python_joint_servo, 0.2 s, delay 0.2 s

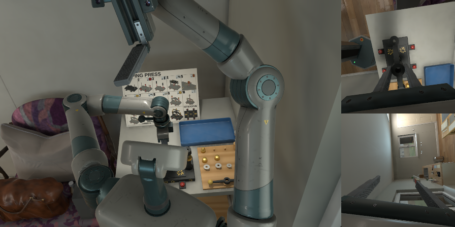R joints 144 -8 -47 63 51 87 53, -7 -6 1904, -93 -35 8, 1 -25 -97, 128. L joints 90 56 -93 123 -92 87 10, 503 279 1021, 1 0 -100, 84 54 1, 44. Torso joints 782. Base. Camera -316 -307 2119, 63 41 -66, 49 -87 -7
right.servo_j([2.507, -0.148, -0.825, 1.102, 0.891, 1.511, 0.927])
right.gripper.move(0.128)
left.servo_j([1.574, 0.970, -1.625, 2.144, -1.610, 1.520, 0.174])
left.gripper.move(0.044)
torso.move(0.782)
base.move(0.000, 0.000, 0.000)

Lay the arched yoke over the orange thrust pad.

right.servo_j([2.511, -0.150, -0.824, 1.096, 0.892, 1.511, 0.930])
left.servo_j([1.550, 0.967, -1.638, 2.143, -1.633, 1.503, 0.176])
left.gripper.move(0.034)
torso.move(0.781)
base.move(0.000, 0.000, -0.001)
